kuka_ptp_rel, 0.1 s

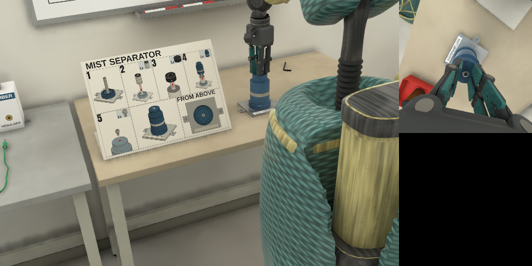R joints 145 31 43 108 132 69 124, 676 -136 150, 1 0 -100, 96 26 0, 22. Torso joints 421. Base. Camera -585 515 700, 83 -27 -49, -35 -94 -6

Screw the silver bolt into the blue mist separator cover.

PTP_REL {A1 -1.54, A2 1.25, A3 2.18, A4 0.00, A5 -1.60, A6 1.42, A7 -11.23}
